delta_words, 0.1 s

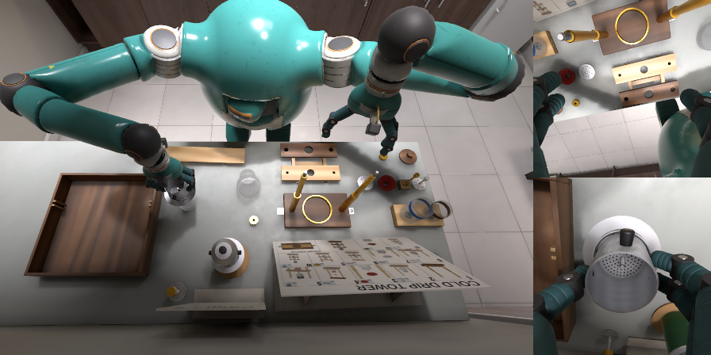R -245 677 276, -1 100 0, 98 1 19, 52, tips 0 -36 146, 12 34 147, -12 33 147. L 206 477 310, 3 100 -8, -96 5 29, 112, tips 0 65 146, 12 -64 147, -12 -64 147. Base. Camera 812, 2 91 41, 100 -2 0

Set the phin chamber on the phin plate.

R right 0 open 5t500497500i500504500m500504500 L left 45 down 4 near 1 tipnear 5 cw 17 tipright 3 close 15t500493500i500511500m500511500 B500500500
